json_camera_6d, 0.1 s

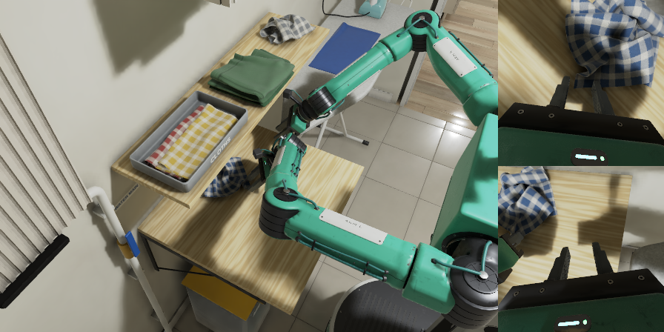R 105 -118 1420, -60 43 67, 17 -75 64, 38. L 8 58 1366, -61 55 57, -10 -76 64, 38. Base. Camera 1110, -1 -64 -77
{"right": {"position": [0.105, -0.118, 1.420], "rotation": [-0.780, -0.498, -0.380, 0.170, -0.752, 0.637], "gripper": 0.038}, "left": {"position": [0.008, 0.058, 1.366], "rotation": [-0.788, -0.334, -0.517, -0.096, -0.763, 0.639], "gripper": 0.038}, "base": [0.000, 0.000, 0.000]}

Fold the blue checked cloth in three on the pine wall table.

{"right": {"position": [0.105, -0.118, 1.420], "rotation": [-0.780, -0.498, -0.380, 0.170, -0.752, 0.637], "gripper": 0.038}, "left": {"position": [0.005, 0.059, 1.367], "rotation": [-0.788, -0.334, -0.517, -0.096, -0.763, 0.639], "gripper": 0.038}, "base": [0.000, 0.000, 0.000]}
